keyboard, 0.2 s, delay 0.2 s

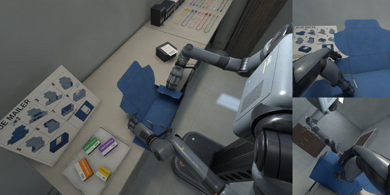R 138 685 512, -31 73 -61, -33 -69 -65, 29, tips 17 24 124, 26 70 125, 6 69 125, -15 70 121. L -51 730 312, -7 73 68, 89 35 -28, 96, tips 22 11 123, 29 -106 124, 6 -107 125, -18 -107 121. Base. Camera 1565, -3 84 55, 100 4 0

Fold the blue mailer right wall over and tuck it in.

R> x2 L> d1 w1 e1 j1 x6 thumb 1 -10 2 index -1 8 1 middle 0 8 0 ring 1 9 0
